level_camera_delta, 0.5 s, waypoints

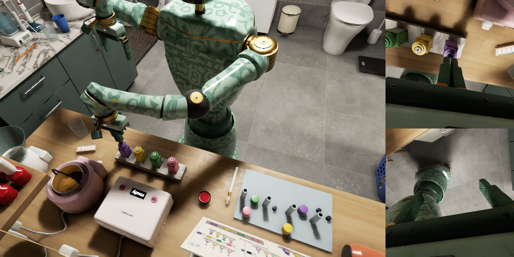R -326 521 809, 0 100 0, -84 0 54, 110. L -299 668 482, 0 100 -1, -94 1 35, 3. Base. Camera 805, -3 79 61, 100 4 0

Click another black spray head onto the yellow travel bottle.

R500500500 L581499472500500500515 B500500500
